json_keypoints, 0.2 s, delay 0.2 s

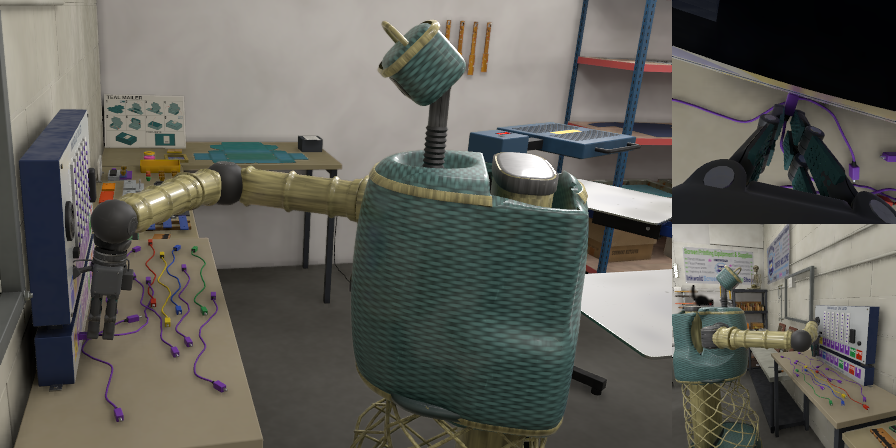R 686 199 60, 13 7 -99, 41 -91 -1, 12. Base. Camera 46 1353 694, 14 -95 -30, -99 -16 5
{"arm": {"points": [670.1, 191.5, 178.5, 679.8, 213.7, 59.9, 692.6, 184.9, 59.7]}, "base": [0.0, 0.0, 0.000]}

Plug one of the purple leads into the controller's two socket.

{"arm": {"points": [670.2, 191.2, 178.3, 677.6, 218.5, 59.7, 695.0, 179.2, 59.5]}, "base": [0.2, 0.0, 0.001]}
